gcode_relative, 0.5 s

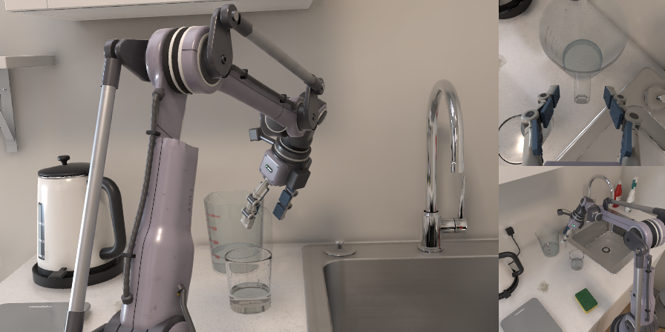R 535 -99 125, 37 36 -86, 69 -72 0, 69. Camera -575 -153 430, 98 7 -19, 6 -100 -5

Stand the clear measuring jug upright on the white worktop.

G91 G1 X-41.6 Y-40.3 Z61.5
